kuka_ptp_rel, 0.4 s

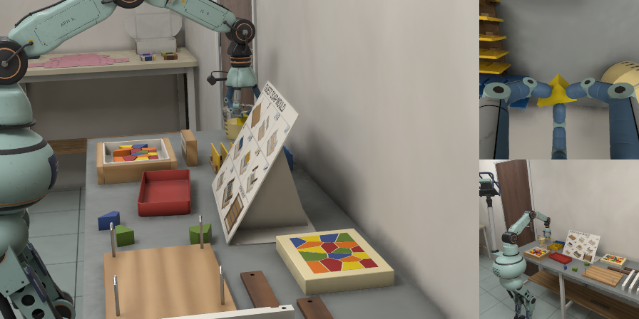R joints -5 52 61 0 61 -56, 641 60 101, 0 0 -100, 48 88 0, 23, tips 0 -19 133, 16 9 132, -17 10 133. Torso joints 308. Base. Camera 123 -2162 586, 21 94 -26, 97 -23 -3

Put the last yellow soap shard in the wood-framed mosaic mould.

PTP_REL {A1 -1.51, A2 -9.94, A3 16.00, A4 -0.19, A5 -6.19, A6 27.51}
GRIP(7.6)
